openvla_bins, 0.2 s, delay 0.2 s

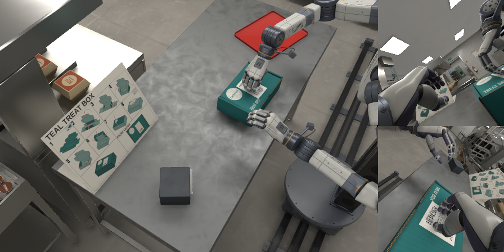R 289 -169 1441, 0 58 81, -58 66 -48, 29, tips 15 25 125, 21 69 125, 4 69 125, -12 71 122, -28 72 109. L 249 -25 1271, -71 -12 70, 41 74 54, 27, tips 15 -26 125, 21 -68 126, 4 -67 125, -13 -68 122, -27 -70 109. Base. Camera 2010, 0 -58 -81

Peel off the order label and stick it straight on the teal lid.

133 131 126 128 128 128 82 128 128 128 128 128 128 128 128 128 128 128 128 128 128 128 128 128 128 128 128 128 72 128 128 128 128 128 128 128 128 128 128 128 128 128 128 128 128 128 128
